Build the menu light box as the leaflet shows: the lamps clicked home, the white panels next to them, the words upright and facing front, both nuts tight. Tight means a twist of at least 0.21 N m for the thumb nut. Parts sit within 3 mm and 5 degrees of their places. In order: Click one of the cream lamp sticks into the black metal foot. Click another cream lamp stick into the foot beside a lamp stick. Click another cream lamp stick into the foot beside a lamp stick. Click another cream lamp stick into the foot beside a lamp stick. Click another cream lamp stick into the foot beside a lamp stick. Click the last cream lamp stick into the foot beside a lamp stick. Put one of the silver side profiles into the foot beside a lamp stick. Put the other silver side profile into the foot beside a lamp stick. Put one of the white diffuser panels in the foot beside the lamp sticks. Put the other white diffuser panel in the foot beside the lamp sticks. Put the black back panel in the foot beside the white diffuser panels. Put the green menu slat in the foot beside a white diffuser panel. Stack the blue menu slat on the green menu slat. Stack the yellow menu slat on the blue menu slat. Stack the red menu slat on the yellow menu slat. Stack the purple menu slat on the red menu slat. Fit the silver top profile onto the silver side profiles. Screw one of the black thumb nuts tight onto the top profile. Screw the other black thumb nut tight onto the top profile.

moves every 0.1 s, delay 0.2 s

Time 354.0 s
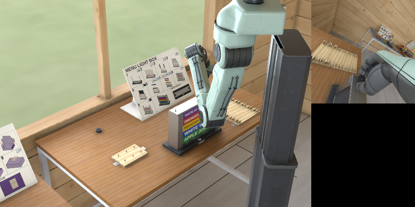C530 R568769742500600500592500540026t519533649i531577650m507578650r487552568e558751651

R500500498500459500500r500499507
R500499498500458501500t500501500r500500505
R500500499500459501500t500501500r500500503
R500501500501460501500
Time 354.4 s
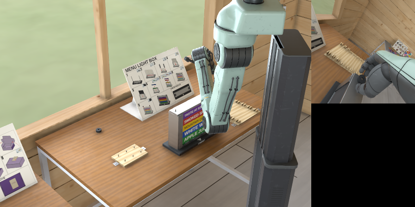C530 R568769742500600500561500579035t520529649i531582650m508583649r487549577e563755641

R500501500501461501500
R501500499500462500500
R501500499500462500500
R500500500500461501500
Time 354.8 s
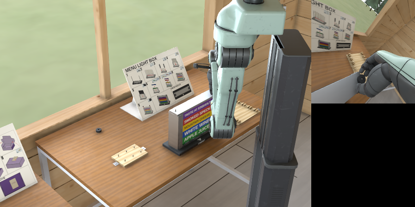C530 R568769742500600500505500600034t520529649i531582650m508583649r487549579e568756638

R500500500500459501500
R501499500500458501500
R501499500500469501500
R501499500500487501500
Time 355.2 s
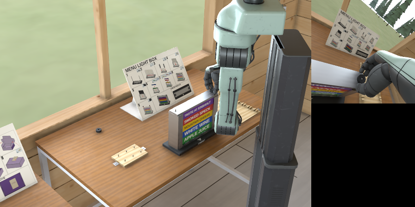C530 R568769742501600500441500581034t520529649i531582650m508583649r487549579e574753646

R500500499500497501500
hold
hold
R500501501499500500500t500503500i500497500m500497500
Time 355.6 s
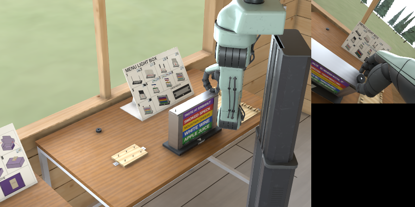C530 R568769742500600501432499573034t520529649i531582650m508583649r487549579e576752649

R500502501t500505500i500496500m500496500
Ri500496500m500496500
Rt500504500i500496500m500496500
Rt500499500i500496500m500496500
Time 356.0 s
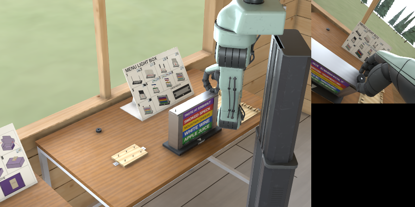C530 R569769742500600500432500573028t520533649i531579650m508580649r487549579e576752649

Ri500496500m500496500
Ri500501500m500499500
Rt501515497i499494498m500495498r500500499
Rt502528491i498488496m500490495r500500496
